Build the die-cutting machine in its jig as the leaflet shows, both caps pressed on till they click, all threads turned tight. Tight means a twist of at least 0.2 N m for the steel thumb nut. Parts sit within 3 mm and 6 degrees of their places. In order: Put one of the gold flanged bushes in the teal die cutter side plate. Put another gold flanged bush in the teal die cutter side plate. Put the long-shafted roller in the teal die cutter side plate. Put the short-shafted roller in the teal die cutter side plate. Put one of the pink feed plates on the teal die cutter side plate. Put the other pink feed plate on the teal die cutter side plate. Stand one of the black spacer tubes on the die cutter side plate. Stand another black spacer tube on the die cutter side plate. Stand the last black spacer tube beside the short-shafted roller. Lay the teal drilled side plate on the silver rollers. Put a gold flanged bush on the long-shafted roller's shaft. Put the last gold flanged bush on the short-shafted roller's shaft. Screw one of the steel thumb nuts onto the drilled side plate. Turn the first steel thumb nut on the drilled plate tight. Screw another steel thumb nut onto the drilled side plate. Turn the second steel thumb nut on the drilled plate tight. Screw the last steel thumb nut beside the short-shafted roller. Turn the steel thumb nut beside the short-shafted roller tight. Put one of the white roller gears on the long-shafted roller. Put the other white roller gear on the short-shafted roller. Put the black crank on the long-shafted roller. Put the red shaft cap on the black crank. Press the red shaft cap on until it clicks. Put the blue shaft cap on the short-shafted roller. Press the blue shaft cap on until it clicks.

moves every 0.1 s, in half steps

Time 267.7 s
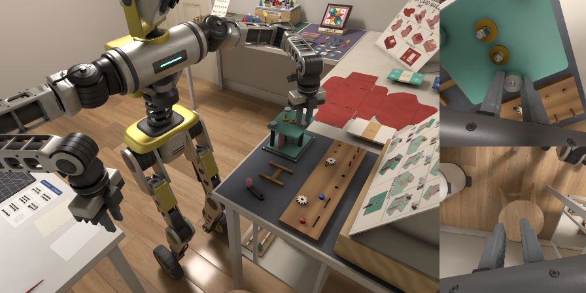C541 R429633338500600500526500596020e358578351 L562650444500600500598500519023e553596516

L500500500500542500500e502490501
L500500500500568500500
L500500500500590500500
L499500498500576500500
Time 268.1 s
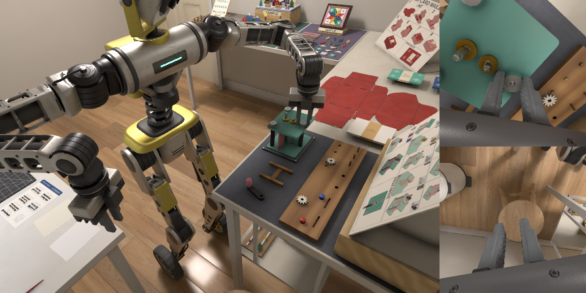C541 R429633337500600500526500596020e358578351 L562650444500600500597500474023e553595516

L499500498500552500500
L499500498500540500500
L500500500500538500500
L500500500500536500500
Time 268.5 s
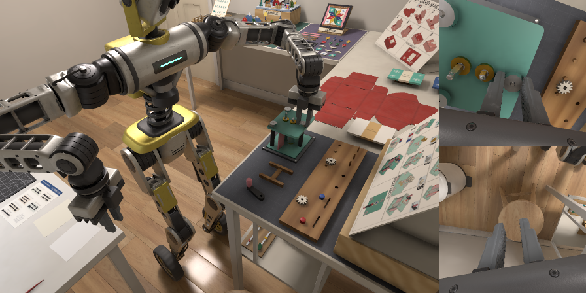C541 R429633338500600500526500596020e358578351 L562650444500600500582500443023e553595516

L500500500500540500500
L499500498500566500500
L499500498500594500500
L498500499501608502500
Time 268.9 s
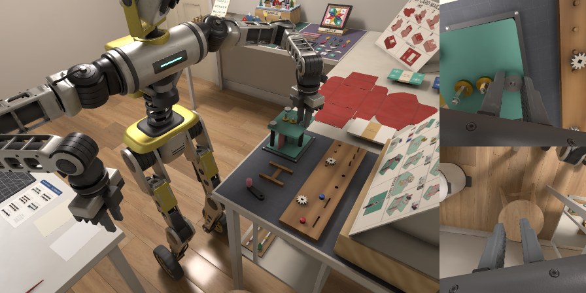C541 R429633338500600500526500596020e358578351 L562650444500600500537500407023e553595516

L498500501501606502500
L498500501498580501500
L498500501500554500500
L498500501501540502500
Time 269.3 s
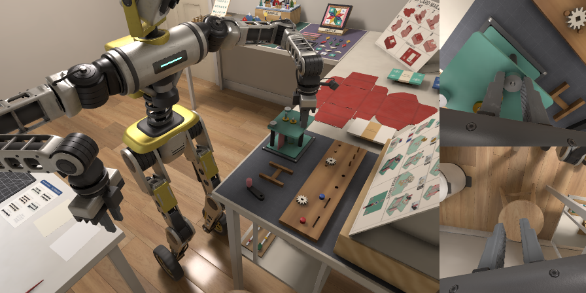C541 R429633338500600500526500596020e358578351 L562650444500600500483500401023e553594516

L498500501501536502500
L498500501500536500500
L498500501500536500500
L498500501500536500500
